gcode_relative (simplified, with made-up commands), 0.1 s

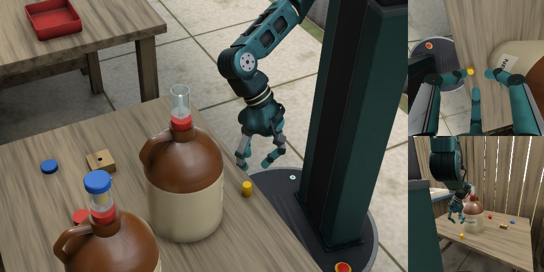R 215 159 144, 15 8 -99, 88 -46 10, 39, tips 0 -28 152, 24 14 152, -24 14 152. Base. Camera 554 992 1016, -19 -72 -67, -96 27 -1

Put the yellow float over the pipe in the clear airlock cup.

G91 G1 X-0.4 Y-6.0 Z-16.3 A-1.1 B0.4 C3.2 S39.8
